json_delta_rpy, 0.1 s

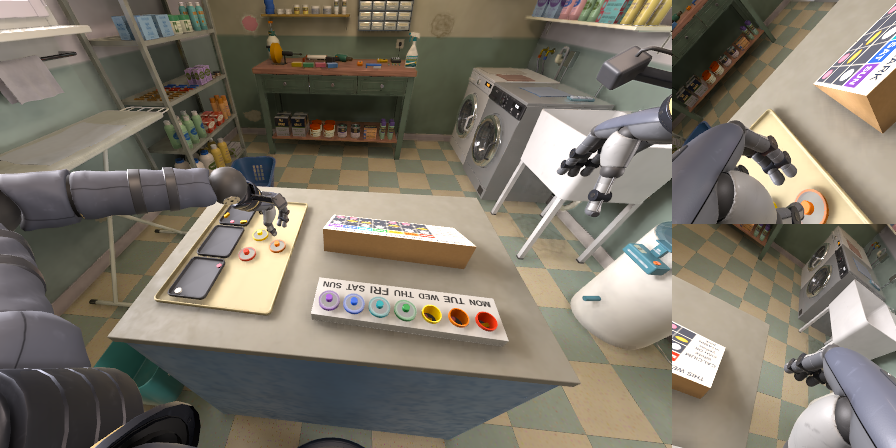R 567 -222 339, 0 0 -100, 100 0 0, 96, tips 15 -12 123, 21 106 124, 4 106 125, -13 107 122, -28 104 102. L 542 349 93, 0 -1 -100, -100 1 0, 24, tips 14 -28 124, 23 -66 126, 6 -66 125, -10 -40 66, -22 -39 60. Base. Head 20 42. Camera 128 29 556, 70 25 -67, 34 -94 0

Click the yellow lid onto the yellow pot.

{"left": {"position": {"x": 6.2, "y": 23.0, "z": -0.9}, "grip": 0.24}}
